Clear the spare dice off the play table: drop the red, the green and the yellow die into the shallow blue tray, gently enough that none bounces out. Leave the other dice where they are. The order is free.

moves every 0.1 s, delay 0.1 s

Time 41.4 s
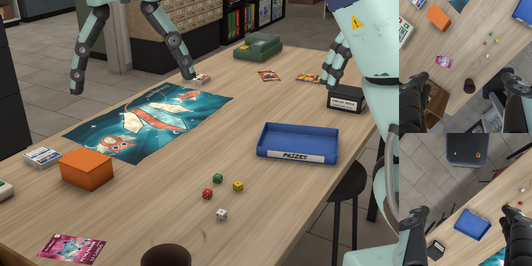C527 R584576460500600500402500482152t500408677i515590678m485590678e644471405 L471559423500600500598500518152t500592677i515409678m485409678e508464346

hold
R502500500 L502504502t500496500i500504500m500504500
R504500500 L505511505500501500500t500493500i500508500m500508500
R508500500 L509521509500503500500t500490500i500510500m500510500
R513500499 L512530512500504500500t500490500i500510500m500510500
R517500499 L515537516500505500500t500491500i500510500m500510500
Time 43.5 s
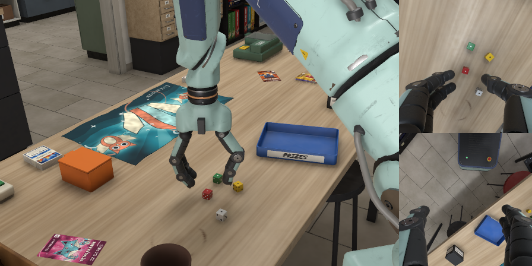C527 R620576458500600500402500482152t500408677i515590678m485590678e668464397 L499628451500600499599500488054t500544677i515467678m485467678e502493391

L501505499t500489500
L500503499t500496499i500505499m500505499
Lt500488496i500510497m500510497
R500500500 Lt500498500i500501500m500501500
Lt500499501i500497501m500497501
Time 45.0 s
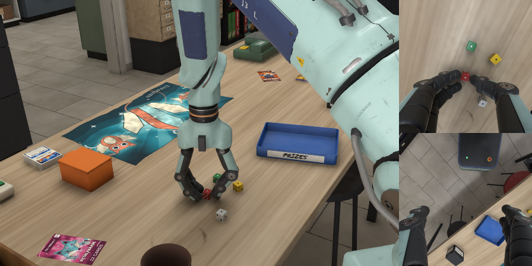C527 R620576458500600500402500482152t500408677i515590678m485590678e668464397 L499637452500600500599500485016t500520676i515481678m485481678e501499395

L500501500t500499500i500500501m500500501
Lt500497499i500502499m500501499
Lt500495497i500505497m500503498
Lt500493497i500506497m500505498
Lt500494498
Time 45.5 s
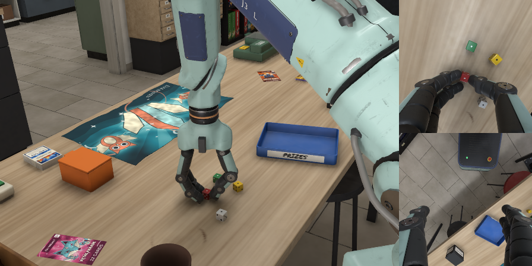C527 R620576458500600500402500482152t500408677i515590678m485590678e668464397 L499638452500600500599500485010t500516676i515483678m485485677e501500395

L500499501i500507498
L503493503
L509486508m500501500
L520482517i500508498
L530482526
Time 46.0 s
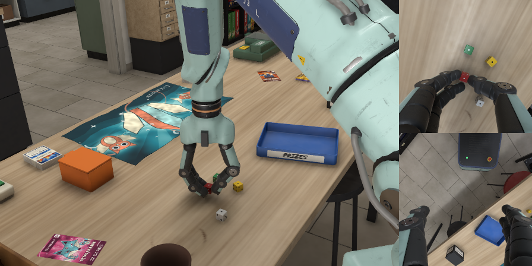C527 R620576458500600500402500482152t500408677i515590678m485590678e668464397 L501634454500600500599500485007t500515676i515482678m485488676e502498395

L538485533
L542488535500501500500e523505519
L544490537e524508520
L543492537e526511521
L544495538e529514522
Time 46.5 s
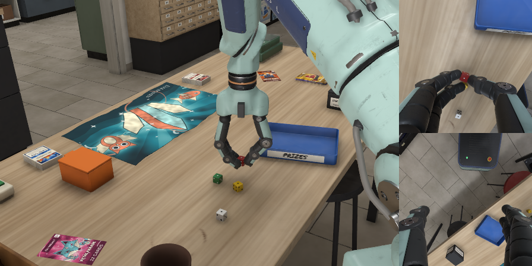C527 R620576458500600500402500482152t500408677i515590678m485590678e668464397 L522627471500600500599500485007t500515676i515483678m485489676e514499403

L544496537e530516522
L544497537e530519522
L543499538501501500500
L543502538
L543503537i500509497m500501500
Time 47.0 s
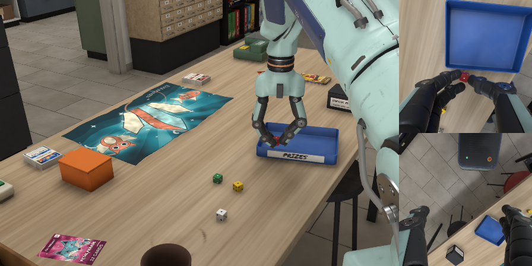C527 R620576458500600500402500482152t500408677i515590678m485590678e668464397 L545626491500600500599500484007t500515676i515483678m485489676e530509415

L541505534
L536507531
L527507523
L518506516
L508503508
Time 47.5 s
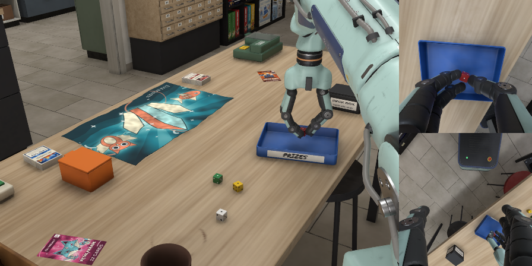C527 R620576458500600500402500482152t500408677i515590678m485590678e668464397 L564629506500600499599500484007t500516676i515483678m485490676e547526424

L502501502501501500500
L500500500
hold
hold
L500508500
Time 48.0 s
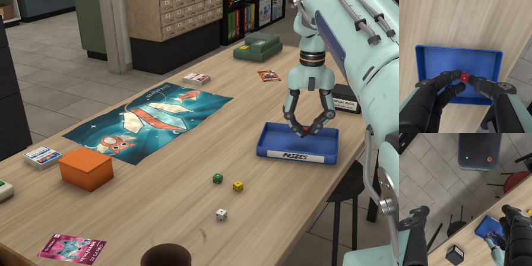C527 R620576458500600500402500482152t500408677i515590678m485590678e668464397 L565629507500600500599500483007t500516676i515483678m485490676e550529425

L500516500
L500518500
L499513500
L499508499
L500503500
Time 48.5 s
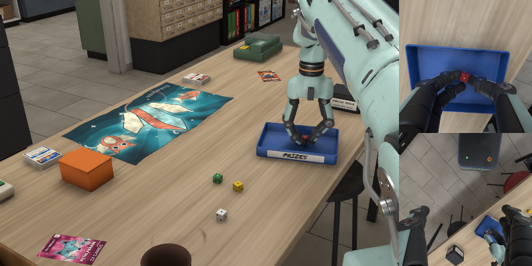C527 R620576458500600500402500482152t500408677i515590678m485590678e668464397 L565636507500600500599500483007t500516676i515483678m485490676e550533426

hold
hold
hold
L500500500t500497499i500505498
L500501500t500501500i500501500
L500500500i500499500m500499500
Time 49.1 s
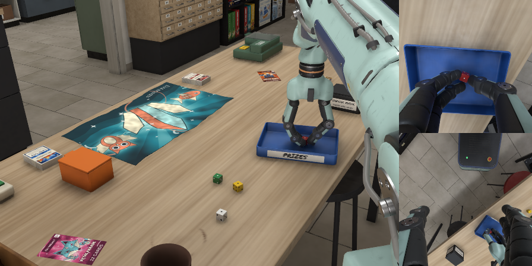C527 R620576458500600500402500482152t500408677i515590678m485590678e668464397 L565636507500600500599500483007t500516676i515483678m485490676e550533426

Lt500501500
L499498500i500499500m500498500
L499497499t500501500i500499500m500498500
L497492497t500505500i500495500m500494501
L492486494t500509500i500492499m500489501
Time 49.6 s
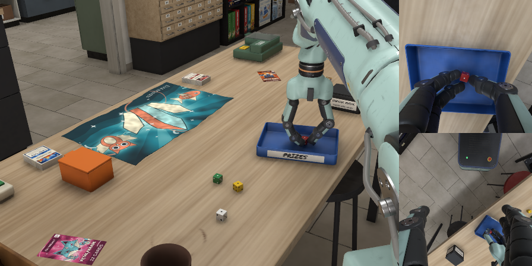C527 R620576458500600500402500482152t500408677i515590678m485590678e668464397 L565636507500600500599500483011t500518676i515481679m485488676e550533426

L481483487t500512500i500490499m500485501
L469483479i500493500m500488501e470467488
L460486474m500492501
L456490471
L455494469499501500500
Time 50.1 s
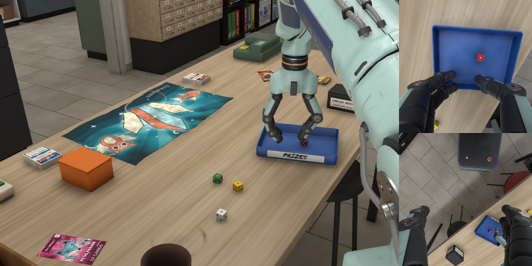C527 R620576458500600500402500482152t500408677i515590678m485590678e668464397 L551628498500600501599500483037t500531676i515471678m485472678e538518421

L455496468
L454497469
L454499469
L454501469e468487480
L455502469e468489479
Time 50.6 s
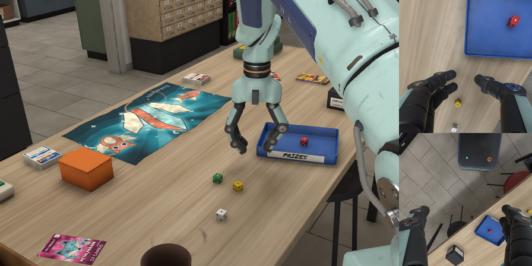C527 R620576458500600500402500482152t500408677i515590678m485590678e668464397 L527627482500600501598500482037t500531676i515471678m485471678e522506411

L457503471499501500500
L461504474
L470504480
L479503486
L490505491
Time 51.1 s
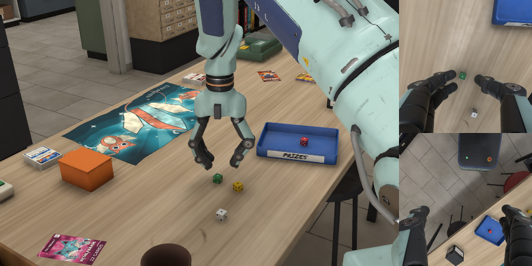C527 R620576458500600500402500482152t500408677i515590678m485590678e668464397 L507628469500600500598500481037t500531676i515471678m485471678e508501401

L497505496
L500504499
L500502499
hold
hold
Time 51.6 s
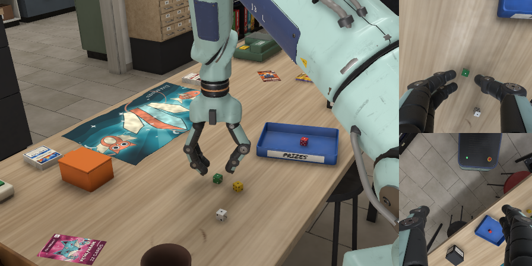C527 R620576458500600500402500482152t500408677i515590678m485590678e668464397 L505630467500600500598500481037t500531676i515471678m485471678e506502401

hold
L500507500t500497500i500504500m500504500
L500513500500501500500t500494501i500508500m500507500
L500516500t500491501i500510500m500510500
L500513501t500490500i500511500m500511500
L500509500t500494500i500506500m500505500
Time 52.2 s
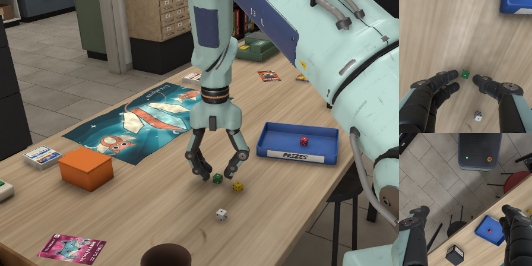C527 R620576458500600500402500482152t500408677i515590678m485590678e668464397 L505635467500600500598500480026t500525677i515477678m485477678e506504402

L500505500t500494500i500506500m500505500
L499503500t500497499i500502499m500502499
Lt500495498i500504498m500504499
L500502500t500493497i500506497m500505498
hold
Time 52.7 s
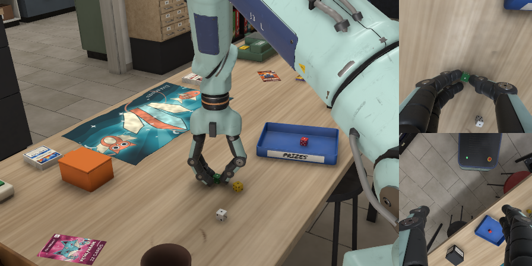C527 R620576458500600500402500482152t500408677i515590678m485590678e668464397 L505637467500600500598500480011t500518676i515483678m485485678e506506403

Li500507498m500504499
hold
Li500508498
L500500500t500494498
L503495502
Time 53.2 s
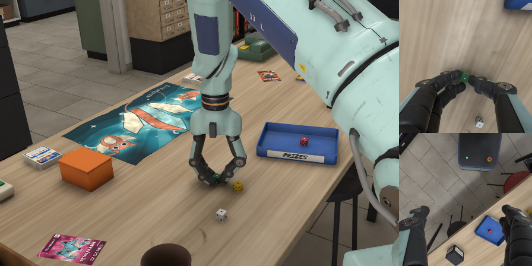C527 R620576458500600500402500482152t500408677i515590678m485590678e668464397 L505638467500600500598500480007t500516676i515484678m485490676e506506403

L508490505
L518485512
L527484518
L535485523i500510497
L539488525e522503513
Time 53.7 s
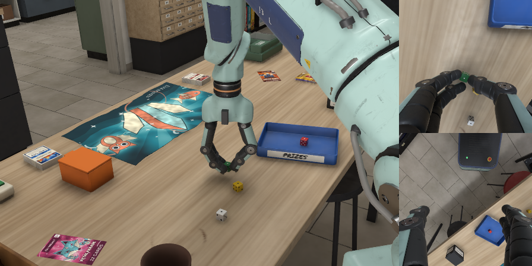C527 R620576458500600500402500482152t500408677i515590678m485590678e668464397 L514632473500600500598500480006t500516676i515483679m485490676e511504405

L542490527e523507515
L542492528
L542493528
L542495528
L542498528
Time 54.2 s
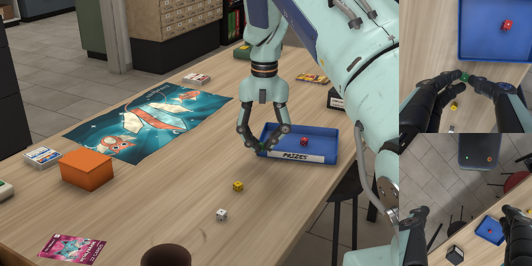C527 R620576458500600500402500482152t500408677i515590678m485590678e668464397 L536627487500600499598500480006t500516676i515483679m485490676e524508413

L541500528501501500500
L538503525
L532505521
L523507515
L514506510
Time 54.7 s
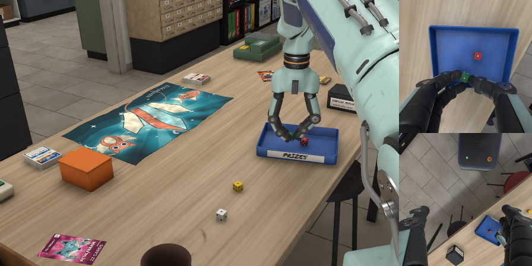C527 R620576458500600500402500482152t500408677i515590678m485590678e668464397 L555628499500600500598500479006t500516676i515483679m485490676e539518421

L507503505
L502501502
hold
hold
hold
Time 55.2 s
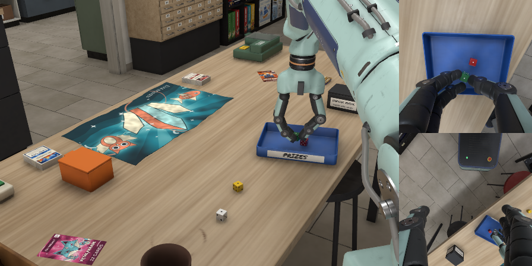C527 R620576458500600500402500482152t500408677i515590678m485590678e668464397 L558629501500600500598500479006t500516676i515483679m485490676e543521422

L500508500
L500515500
L500518499
L500513500
L500508500
